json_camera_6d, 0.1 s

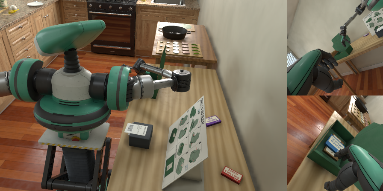R -14 -73 1530, 3 84 54, 21 -53 82, 78, tips 15 2 125, 21 94 128, 4 95 125, -13 97 122, -28 97 106. L -649 -44 1346, 57 52 63, -75 64 15, 39, tips 15 -20 124, 21 -74 125, 4 -74 125, -13 -74 121, -27 -77 110. Base. Camera 935, 5 -82 -57
{"right": {"position": [-0.014, -0.073, 1.530], "rotation": [-0.976, -0.087, 0.197, 0.213, -0.534, 0.818], "gripper": 0.078, "thumb": [0.015, 0.002, 0.125], "index": [0.021, 0.094, 0.128], "middle": [0.004, 0.095, 0.125], "ring": [-0.013, 0.097, 0.122], "little": [-0.028, 0.097, 0.106]}, "left": {"position": [-0.649, -0.044, 1.346], "rotation": [0.324, 0.559, -0.763, -0.751, 0.642, 0.152], "gripper": 0.039, "thumb": [0.015, -0.020, 0.124], "index": [0.021, -0.074, 0.125], "middle": [0.004, -0.074, 0.125], "ring": [-0.013, -0.074, 0.121], "little": [-0.027, -0.077, 0.110]}, "base": [0.000, 0.000, 0.000]}

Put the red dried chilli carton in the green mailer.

{"right": {"position": [-0.032, -0.042, 1.490], "rotation": [-0.979, -0.080, 0.190, 0.204, -0.518, 0.831], "gripper": 0.083, "thumb": [0.015, -0.002, 0.124], "index": [0.021, 0.099, 0.125], "middle": [0.004, 0.096, 0.125], "ring": [-0.013, 0.096, 0.122], "little": [-0.028, 0.097, 0.106]}, "left": {"position": [-0.649, -0.044, 1.346], "rotation": [0.324, 0.560, -0.763, -0.752, 0.642, 0.152], "gripper": 0.039, "thumb": [0.015, -0.021, 0.124], "index": [0.021, -0.074, 0.125], "middle": [0.004, -0.074, 0.125], "ring": [-0.013, -0.074, 0.121], "little": [-0.027, -0.076, 0.110]}, "base": [0.000, 0.000, 0.000]}
